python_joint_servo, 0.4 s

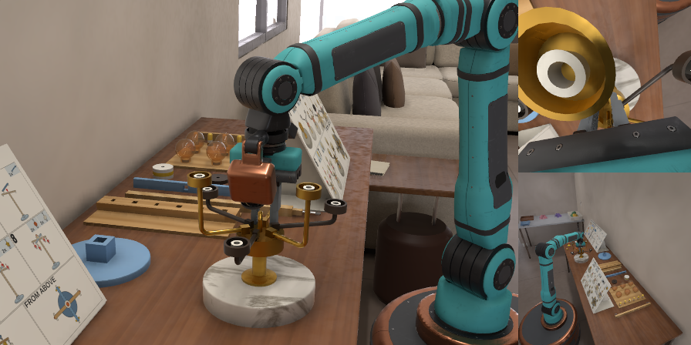R joints -63 6 97 0 76 -39, 361 585 135, 0 0 -100, -98 -21 0, 21. Base. Camera -48 1437 537, 42 -85 -32, -89 -45 2
arm.servo_j([-1.095, 0.110, 1.697, 0.003, 1.330, -0.686])
arm.gripper.move(0.021)
base.move(0.000, 0.000, 0.000)

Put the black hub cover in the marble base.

arm.servo_j([-1.094, 0.105, 1.673, 0.003, 1.360, -0.687])
arm.gripper.move(0.026)
